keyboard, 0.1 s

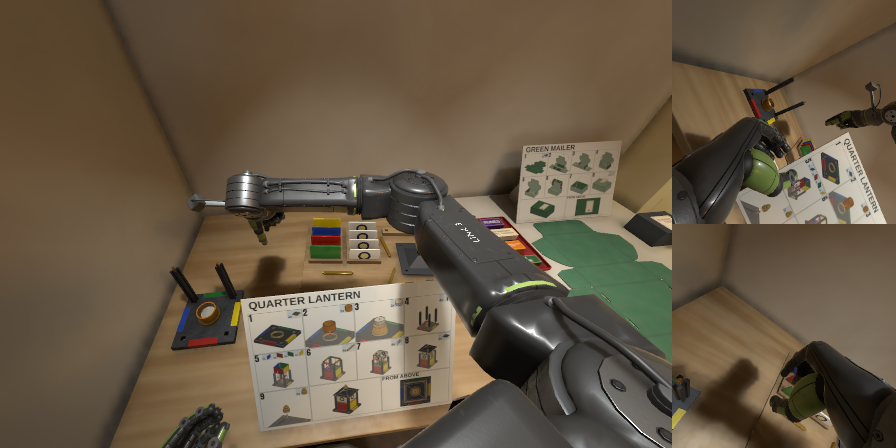R -183 454 472, -1 100 1, -7 -1 100, 18, tips 15 24 125, 15 70 125, 6 44 74, -10 40 66, -21 39 59. L -203 529 95, 62 -8 78, 75 -26 -61, 26, tips 15 -27 124, 21 -67 125, 4 -67 126, -12 -68 122, -27 -70 109. Base. Camera 680, 0 67 75, 100 0 0

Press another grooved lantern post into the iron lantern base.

R> d21 w9 e1 x1 L> x1
